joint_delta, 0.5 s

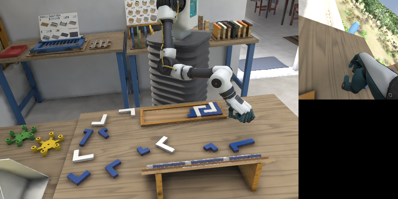R joints 12 28 89 30 -64 -1, 507 -399 871, -1 2 -100, 100 1 -1, 16, tips 18 25 107, 17 69 108, 6 43 74, -10 41 66, -21 39 59. Torso joints 423. Base. Camera 707 -1300 1536, -53 67 -52, 81 58 -8

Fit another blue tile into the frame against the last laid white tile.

R619461281241545820499t500500500i500500500m500500500r500500500l500500500 B500500500
